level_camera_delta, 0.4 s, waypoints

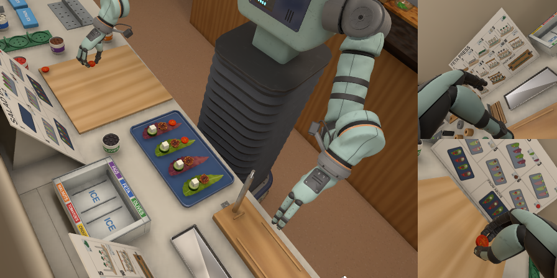R -249 814 953, -1 100 0, -75 -1 -66, 18, tips 13 25 104, 18 56 105, 4 56 105. L 282 622 362, 0 100 0, 69 0 73, 81, tips 13 10 103, 18 -89 104, 3 -90 105. Base. Camera 908, 13 76 64, 98 -17 0

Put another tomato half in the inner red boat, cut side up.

R617500411500455499485t501505499i500496499m500499500 L500500500500500500500 B500500500
